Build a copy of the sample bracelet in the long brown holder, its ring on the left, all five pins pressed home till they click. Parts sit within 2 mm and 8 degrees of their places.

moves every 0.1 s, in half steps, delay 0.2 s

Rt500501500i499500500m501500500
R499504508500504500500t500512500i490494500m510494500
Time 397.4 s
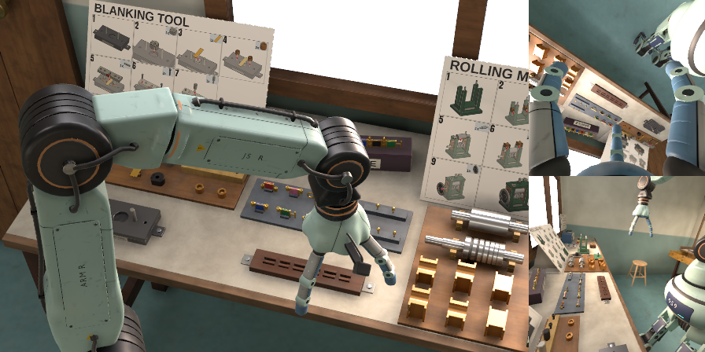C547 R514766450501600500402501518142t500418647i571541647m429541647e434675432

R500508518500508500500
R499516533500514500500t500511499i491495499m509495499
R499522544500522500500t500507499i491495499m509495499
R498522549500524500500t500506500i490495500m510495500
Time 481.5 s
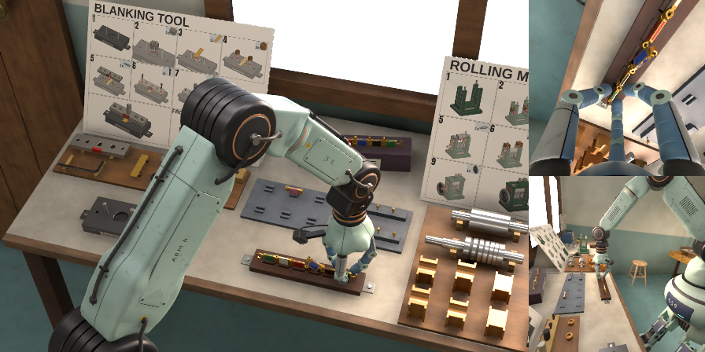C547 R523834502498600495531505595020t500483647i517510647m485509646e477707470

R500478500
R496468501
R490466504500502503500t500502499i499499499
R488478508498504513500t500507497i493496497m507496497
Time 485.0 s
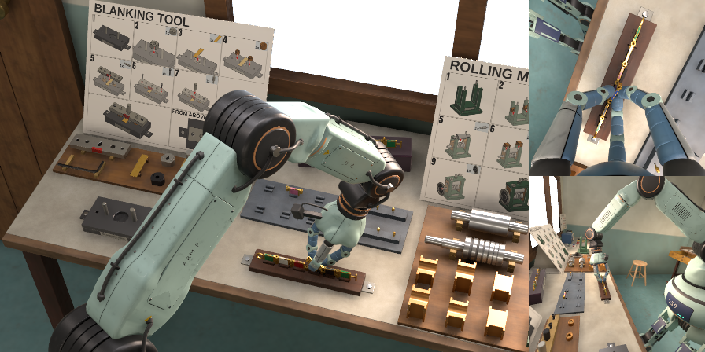C547 R509832507459591494538523589002t500489647i506504647m494505646e484715473

hold
R500496500i481488486
R499488501
R499486501500498494500
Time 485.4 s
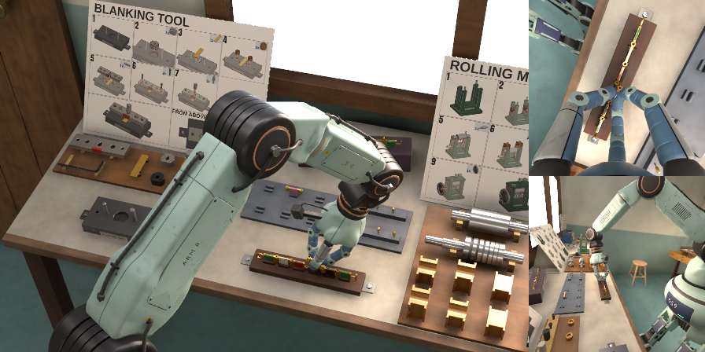C547 R509832507459591494538523589000t500490646i505504646m494504645e484715473

R499492501501496489500
R497494503503494482500
R496496501503490476500
R496498501503488473500
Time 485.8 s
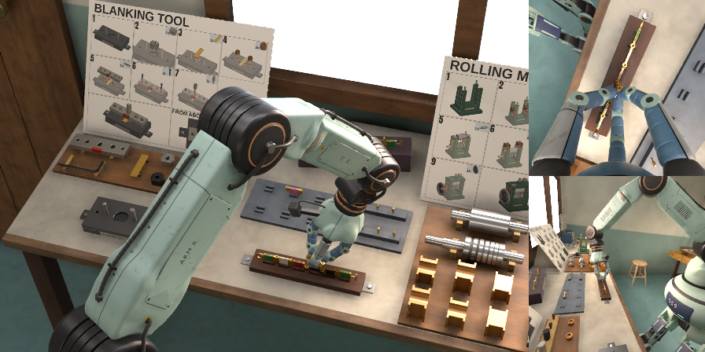C547 R509830508465593494538520590000t500490646i505504646m494504645e480711472

R496500501503490470500
R496500498503490470500
R494500500503490470500
R496500501503492479500
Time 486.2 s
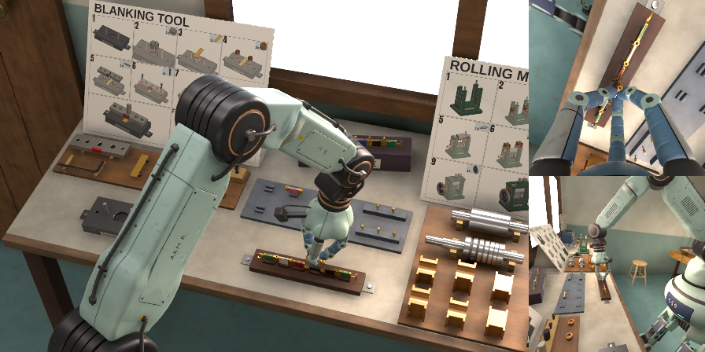C547 R509830508486599494534510593000t500490646i505504646m495504645e472704472

hold
R500500500500500497500
hold
R500500500
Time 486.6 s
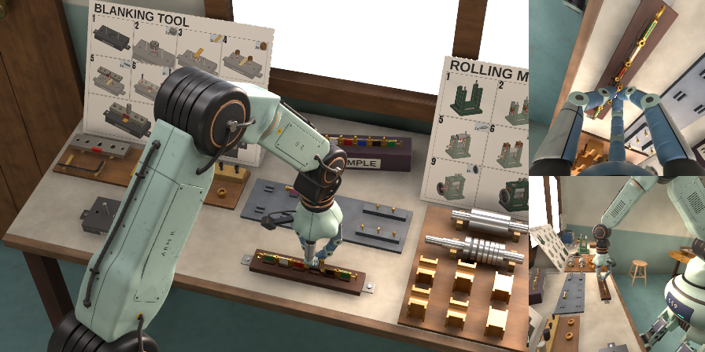C547 R509830508498600495531505595000t500490646i505504646m495504645e469702471

hold
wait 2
R499504501
R497508500
R497508497
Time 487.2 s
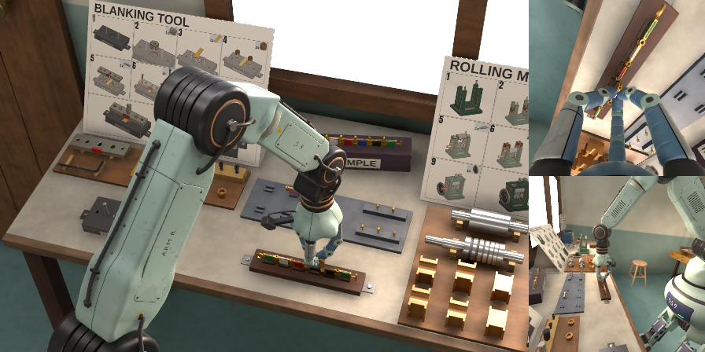C547 R509830508498600495531505595000t500490646i505504646m495504645e469702471

R498504494
R498500494
R499500496
R499504496
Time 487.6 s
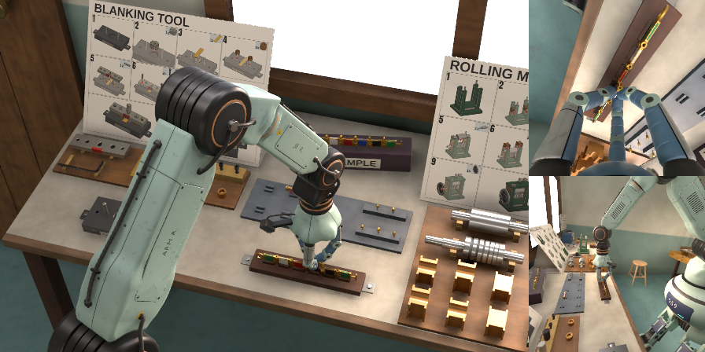C547 R508831507498600495531505595000t500490646i505504646m494504645e469702471

R499508499
R500510500
R500510500
R500506500
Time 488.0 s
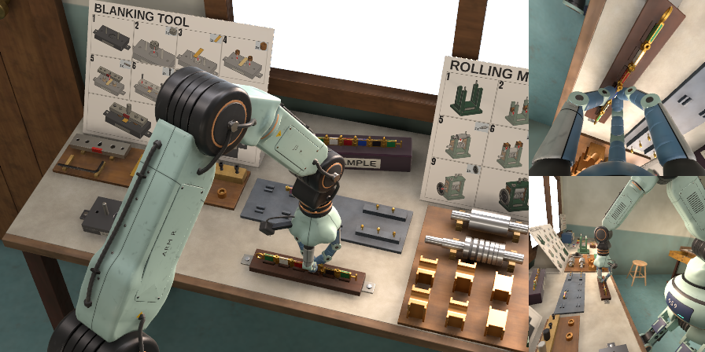C547 R508832507498600495531505595000t500490646i505504646m495504645e470703472

hold
hold
Rt500509496i490494494m509494494
Rt500500501i499500500m501500500
Rt500498500i502501500m498501500
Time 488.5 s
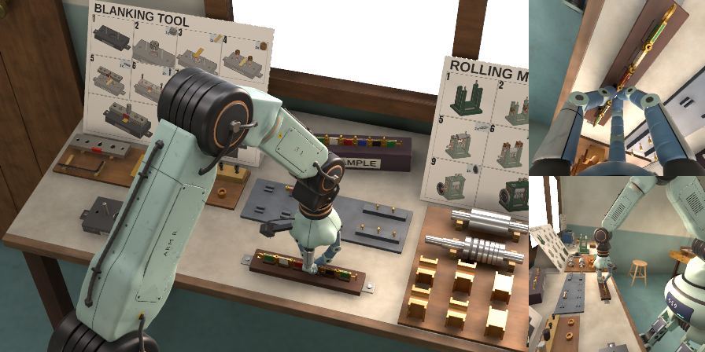C547 R508833507498600495531505595000t500490646i505504646m494504645e470703472

R500502503t500497500i502501500m498501500
Rt500499499
R500502500
Rt500500499i502501500
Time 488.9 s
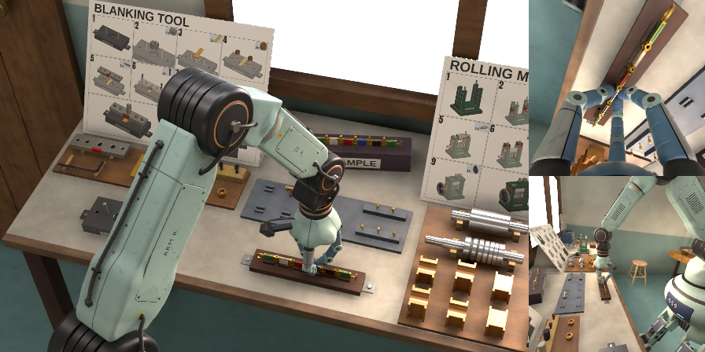C547 R508834507498600495531505595005t500486647i507505646m492506646e470703472

hold
Rt500498500i504502501m498501500
R501500501t500498500i504502501
Rt500497500i509505500m493503500
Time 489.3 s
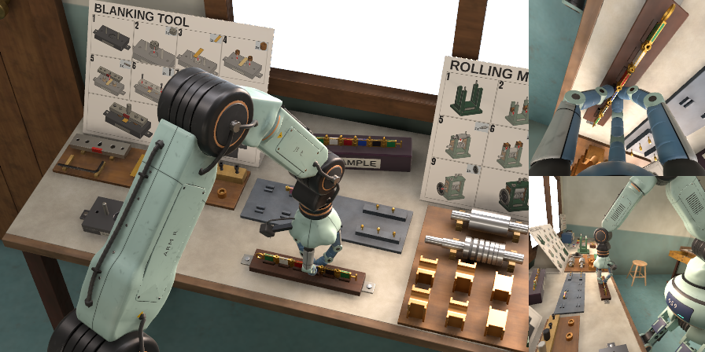C547 R508834507498600495531505595007t500486646i508506646m492506646e470703472

Ri510505501m494503501
Ri507503501
Ri502500501m498501501
R500494500i499499500
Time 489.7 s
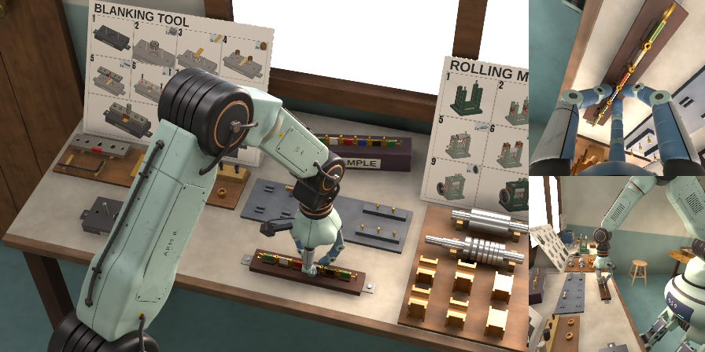C547 R508834507498600495531505595018t500483646i516510646m486508646e470703472

R500482500i498499500
R507468507
R520458520
R539464538501500499500t500502500i497498499m503498499
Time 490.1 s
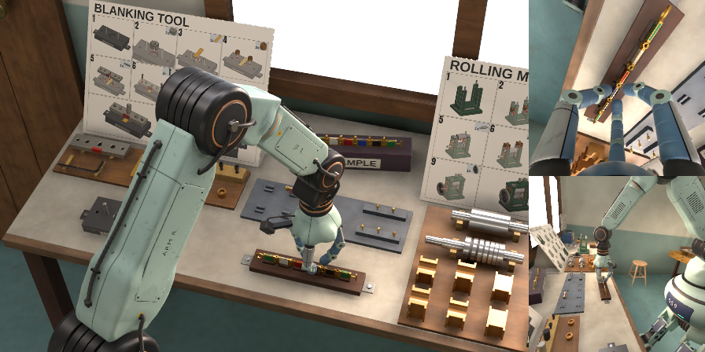C547 R509830508498600495531505595019t500483646i516509647m485509647e469702471

R559480557504500499500t500507497i491495495m509494495
R571494568504500499500t500502499i496497498m504498498
R574500571504500499500t500507497i490494495m509495495
R566502562504500499500t500500501i500500501m499500501
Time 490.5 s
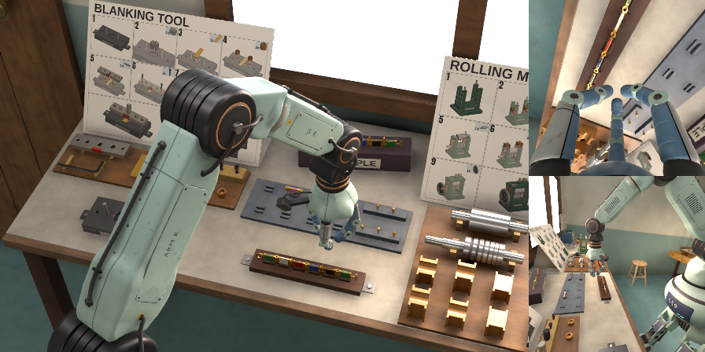C547 R520824519499600497531503595007t500487645i510506644m491505644e473707474

R552504550506500498500t500506498i494497497m506496497
R534506532t500496503i506504504m494503504
R516508515t500496502
R505506506
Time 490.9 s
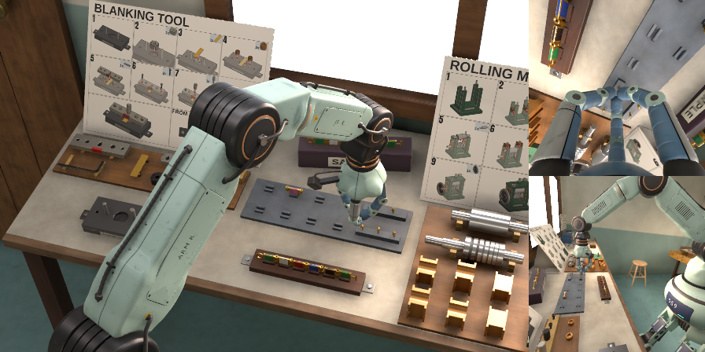C547 R532825529499600500531500595002t500490644i507504643m493504643e480716478

Rm497502501
R500502500
hold
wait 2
R499508499
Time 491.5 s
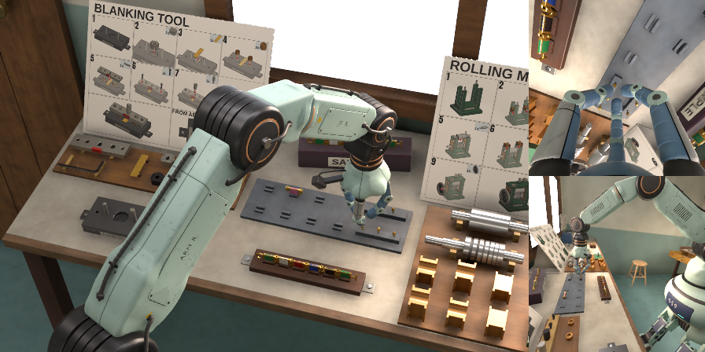C547 R533826530500600500531500595014t500485647i513508647m487507646e480717479

R499518496
R499524496
R500526497t500505500i495497500m504498500
R499522499
R500516500t500505500m504498500
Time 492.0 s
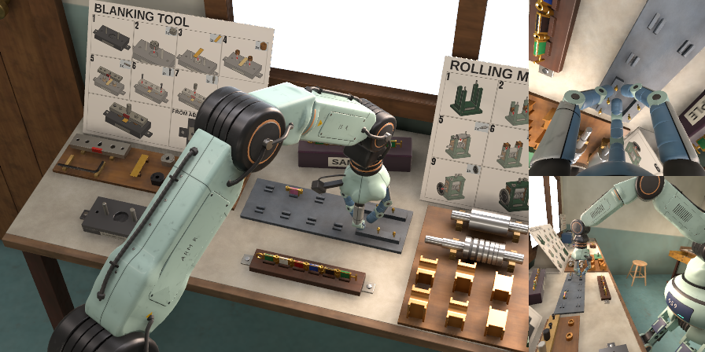C547 R533830529500600500531500595014t500485647i513508647m487507646e481719479

R500510500t500505500i495497499m504498500
Rt500505500i495497500m504498500
Rt500501499i497498499m502499499
Rt500504497i493496495m507496495
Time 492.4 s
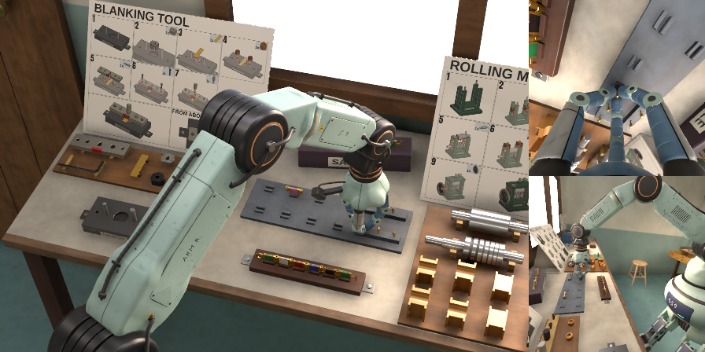C547 R533833529500600500531500595004t500491647i508505647m490506647e481721480

Rt500508495i488493492m511493492
Rt500510495i488493492m512493492
R500498500t500509495
R500486500
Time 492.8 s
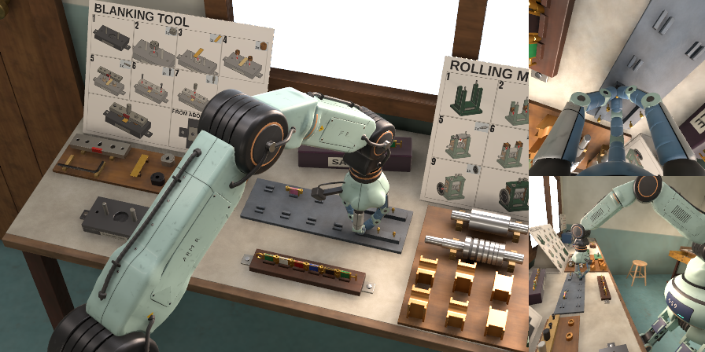C547 R532833529500600500531500595001t500492646i507504646m491505646e481721480

R497472500i488495492
R488458495
R474452489
R445464477
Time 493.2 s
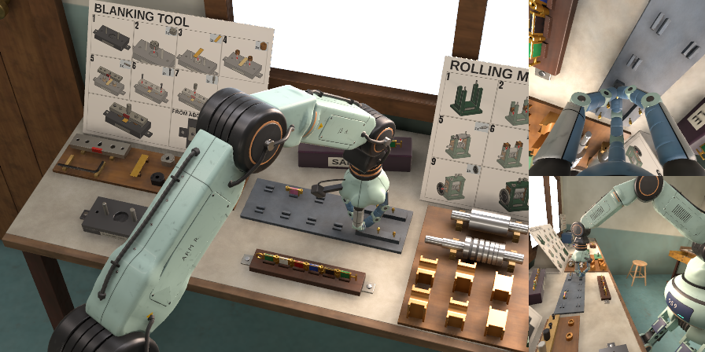C547 R532829529500600500531500595001t500493646i507503646m491505646e480717478

R420482467
R406494460
R402498459
R402498459
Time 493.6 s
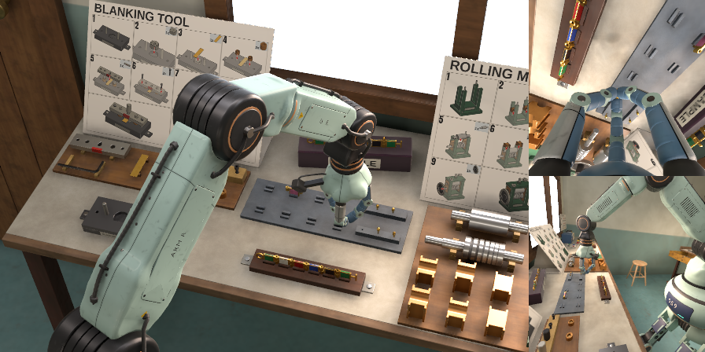C547 R518823524500600501531499595001t500493646i507504646m491505646e470704474

R406498460
R420500467
R436504474
R463508485i488496494m512493493
